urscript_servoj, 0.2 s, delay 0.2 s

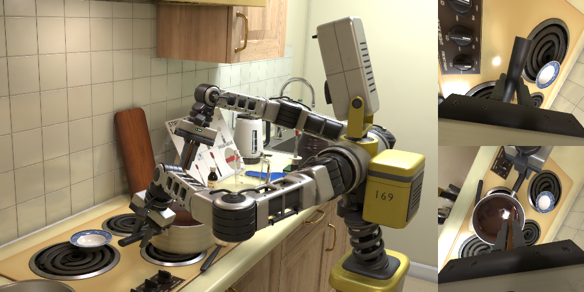R joints 105 -19 -79 46 -82 84 -69, 464 211 253, 11 33 -94, 67 67 32, 9. L joints 67 80 -68 109 -108 71 122, 465 402 93, 41 4 -91, 91 2 41, 23. Torso joints 466. Base. Camera -375 1341 673, 52 -81 -25, -83 -55 4
servoj([1.8381, -0.3302, -1.3815, 0.8042, -1.4287, 1.4601, -1.2049]) # right
rq_move(235) # right
servoj([1.1677, 1.4000, -1.1813, 1.9076, -1.8860, 1.2330, 2.1332]) # left
rq_move(202) # left
set_torso([0.466])
set_base([0.000, 0.000, 0.0000])

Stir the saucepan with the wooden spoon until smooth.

servoj([1.8017, -0.3185, -1.4027, 0.8390, -1.4492, 1.4167, -1.1916]) # right
rq_move(255) # right
servoj([1.1669, 1.3999, -1.1815, 1.9062, -1.8858, 1.2304, 2.1366]) # left
rq_move(215) # left
set_base([0.000, 0.000, -0.0001])
